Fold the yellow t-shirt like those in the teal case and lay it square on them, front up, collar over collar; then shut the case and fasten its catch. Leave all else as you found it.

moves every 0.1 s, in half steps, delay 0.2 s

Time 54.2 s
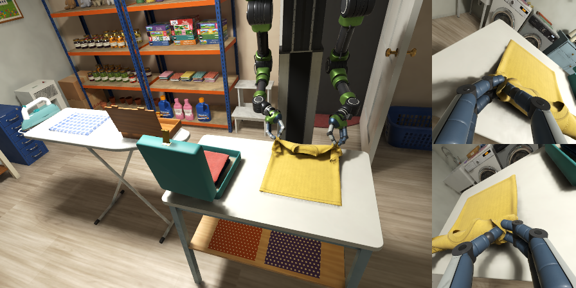C536 R555692518497552415412538527000t500490644i512503645m488503645e562640648 L621692493470552420409459507000t500504644i512492646m488493646e661644618

R508514521508496499500 L508514521
L505508514
R503504508
hold
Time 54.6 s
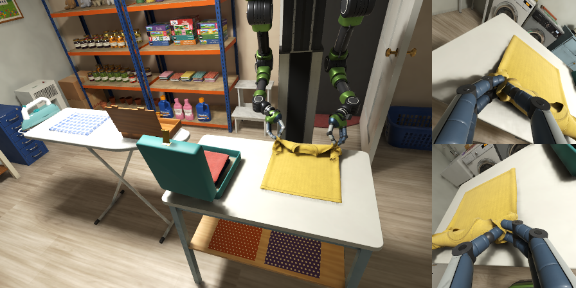C536 R556695522499556417411538526000t500490644i512503645m488503645e563639650 L622695497470555422409459506000t500504644i512492646m488493646e661643621

hold
hold
hold
hold
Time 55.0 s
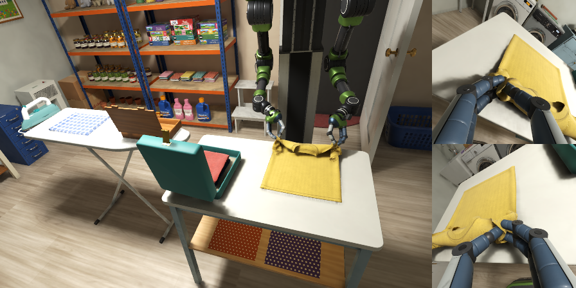C536 R556695522499556417411538526000t500490644i512503645m488503645e563639650 L622695497471555422409459506000t500504644i512492646m488493646e661643621

R500500498 L500502498
hold
hold
hold
R500500500
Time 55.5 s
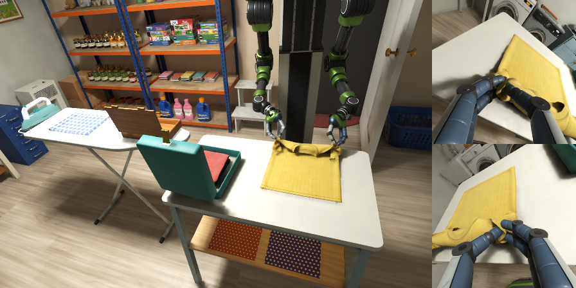C536 R556695522499556417411538526000t500490644i512503645m488503645e563640650 L622695497471555422409459506000t500504644i512492646m488493646e661643620

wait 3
R498492494496500500500 L500490494498500500500
R495482488492500501500 L497482488494500502500
R495474482488502501500 L495474482490500503500
R492472481486502501500 L492472481486500505500
R492470479484502501500 L492468479486500505500
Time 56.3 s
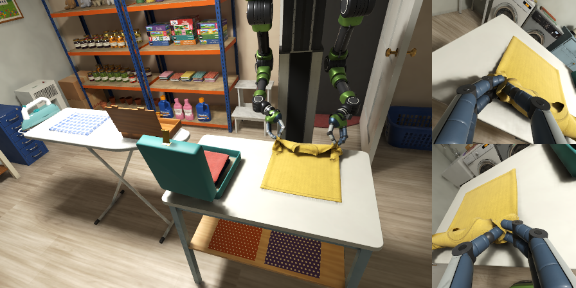C536 R556693520499553415411538525000t500490644i512503645m488503645e563640649 L622693495470553421409459507000t500504644i512492646m488493646e661644620

R490468477484502501500 L490466477484500505500
R492464475482502501500 L490464475484500505500
R490460473482502501500 L490462473482500505500
R490456469480504502500 L490458469481500508500
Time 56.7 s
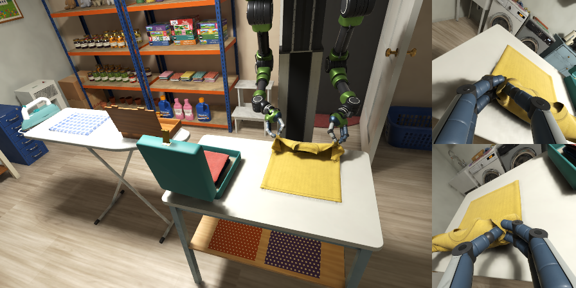C536 R554688516497545411411540523000t500490644i512503645m488503645e563641648 L621687491469545417410457510000t500504644i512492646m488493646e661644618

R487452467478504500500 L487452465479500508500
R487448463476504500500 L485448461477500510500
R485444459474504500500 L485444459477500510500
R484440455472504502500 L482440455475500510500
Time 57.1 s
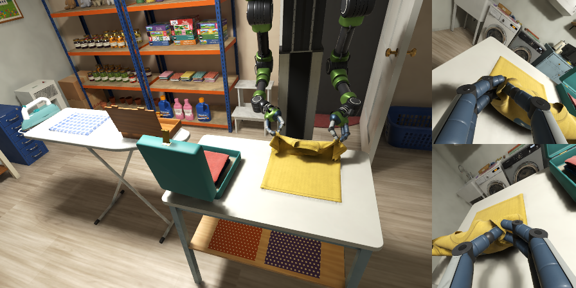C536 R552680510495534406411542520000t500490644i512503645m488503645e562642645 L618679486467534412412454515000t500504644i512492646m488493646e662646615

R482436451470506502500 L482436451473500510500
R482432447468506502500 L480432447471500510500
R480428445466506503500 L480430443469500510500
R479424441466506503500 L477424440469500510500
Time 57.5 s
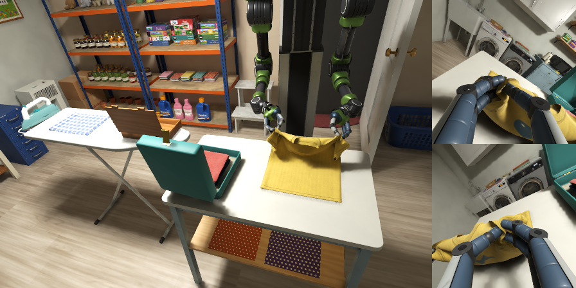C536 R550669502492518402411544515000t500490644i512503645m488503645e560645640 L615669478465518408415452522000t500504644i512492646m488493646e662648608

R477422440468506502500 L477420438469500510500
R477416434468506502500 L477416434469500510500
R477414432468506504500 L475414432469500512500
R475412430466506505500 L475412430469500512500
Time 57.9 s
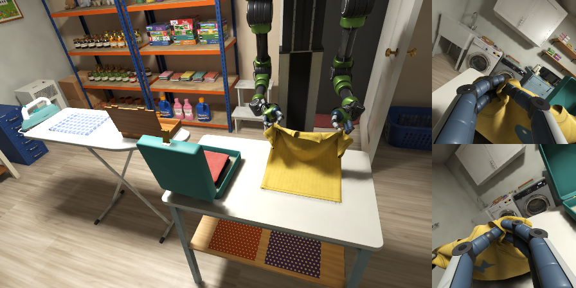C536 R546656492489499401411545510000t500490644i512503645m488503645e557648631 L611656467465499406418452531000t500504644i512492646m488493646e661651597

R475412430466506505500 L474414428471500512500
R475414430468506504500 L474414428471500510500
R475418430468506504500 L472418428471500510500
R475422430468506504500 L473424430471500510500
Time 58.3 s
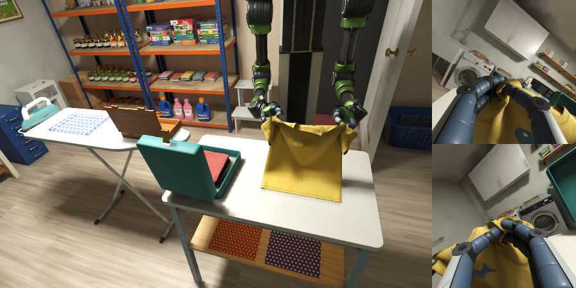C536 R541641480486480403410544504000t500490644i512503645m488503645e554652618 L607641455466481408421452539000t500504644i512492646m488493646e659653583

R475428432468506504500 L475430432471500510500
R477434434470504504500 L475436434471500510500
R477440436470504504500 L477440436471500510500
R477446440472502504500 L477444440473500510500
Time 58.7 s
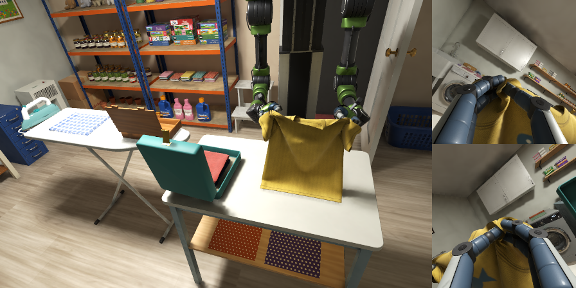C536 R537628468484463409409542499000t500490644i512503645m488503645e550653603 L602629443467464413424455547000t500504644i512492646m488493646e655652567

R479450441474502506500 L477448442475500510500
R480454445476502506500 L480454445477500510500
R482456449476502506500 L482458449479500508500
R482462453478502504500 L482462453481500508500
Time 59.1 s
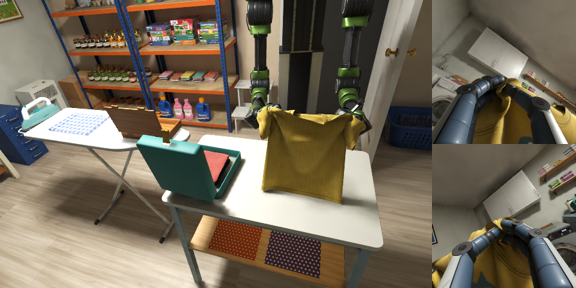C536 R533619458484449416408538494000t500490644i512503645m488503645e546651588 L598620432470449419427458554000t500504644i512492646m488493646e650648551

R485466457480502504500 L485466457480500506500
R485470459482502503500 L485470461482500505500
R485472463484502503500 L487472463484500505500
R487474465484502503500 L487474467486500505500
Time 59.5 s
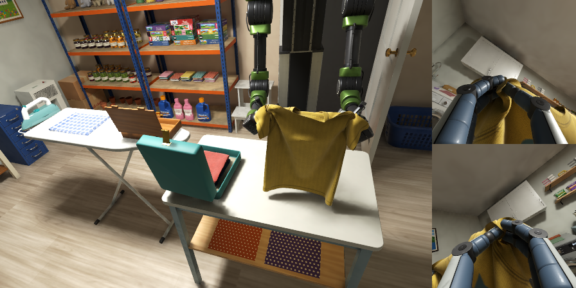C536 R530613450484439423407535491000t500490644i512503645m488503645e543648575 L596614425472439426428462559000t500504644i512492646m488493646e647643539

R488476469486502503500 L488476469486500505500
R490478471486500503500 L488480471488500505500
R490480473488500501500 L490480473488500505500
R495486482492500501500 L493486483
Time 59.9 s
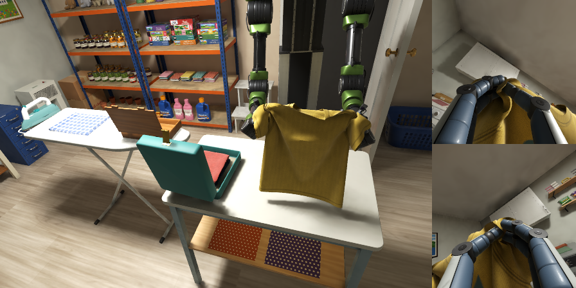C536 R528609444485432428406533489000t500490644i512503645m488503645e541644566 L593610419474432431430464562000t500504644i512492646m488493646e644636528

R497492492 L497490492
hold
hold
hold
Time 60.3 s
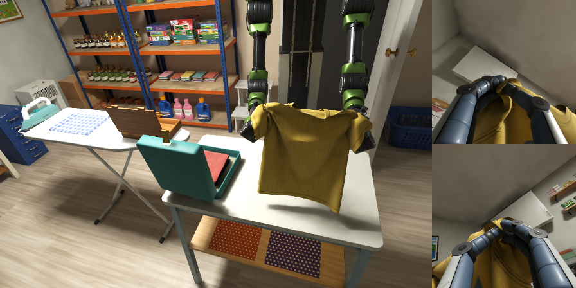C536 R527608441485429431406532488000t500490644i512503645m488503645e540642562 L592609416475430433430465563000t500504644i512492646m488493646e642633524

hold
hold
hold
L500496504
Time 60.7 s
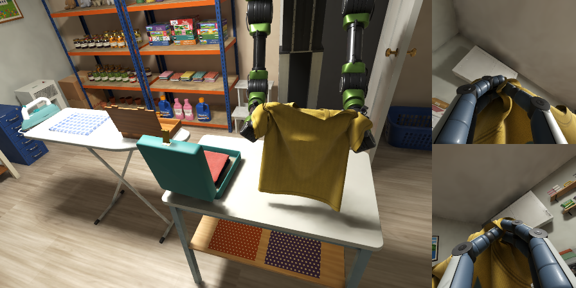C536 R527608441485429431406532488000t500490644i512503645m488503645e540642562 L592608416475430433430465563000t500504644i512492646m488493646e642633524

hold
hold
hold
hold
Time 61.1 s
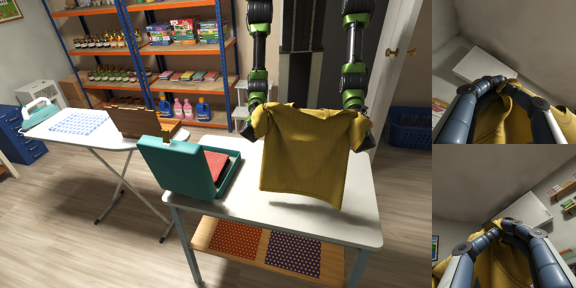C536 R527608441485429431406532488000t500490644i512503645m488503645e540642562 L592608416475430433430465563000t500504644i512492646m488493646e642633524

R500498504
B506499500
B517498500
R500498500 B529496500
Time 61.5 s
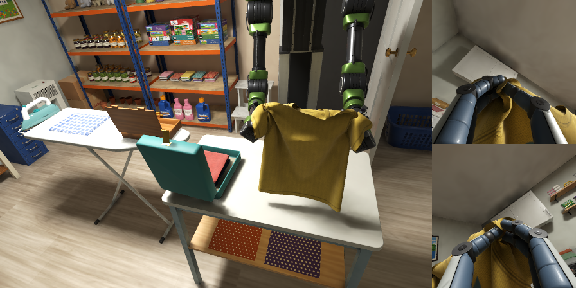C536 R527608441485429431406532488000t500490644i512503645m488503645e539642561 L592608416475430433430465563000t500504644i512492646m488493646e642633523

R497504492500500500500 B539495500
L497506492500500500500 B545493500
B546493500
B541494500
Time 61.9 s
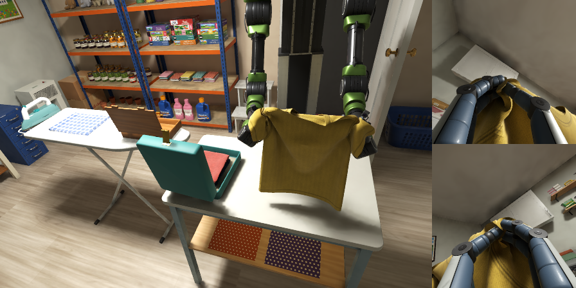C536 R522608427485429431406532488000t500490644i512503645m488503645e534642547 L587608402475430433430465563000t500504644i512492646m488493646e637632509

B532496500
B520497500
hold
hold
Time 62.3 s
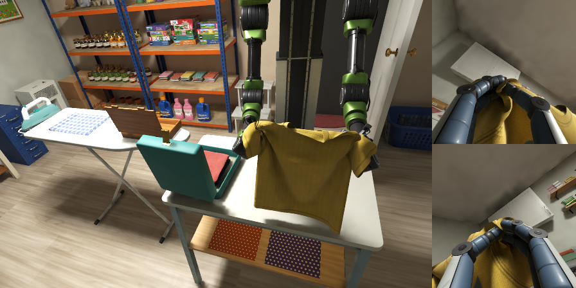C536 R517609414485429431406532488000t500490644i512503645m488503645e530643535 L582609388475430433430465563000t500504644i512492646m488492646e632633497

hold
hold
hold
hold
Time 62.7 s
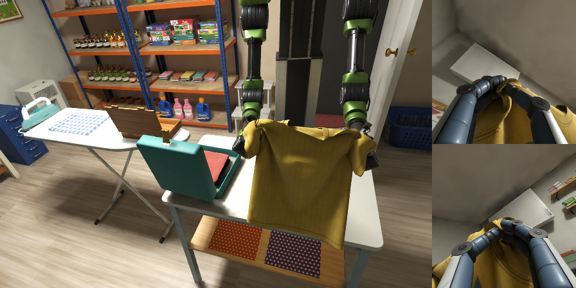C536 R517607415485429431406532487000t500490644i512503645m488503645e529643535 L582608390475430434430466563000t500504644i512492646m488492646e632633497

hold
hold
hold
hold
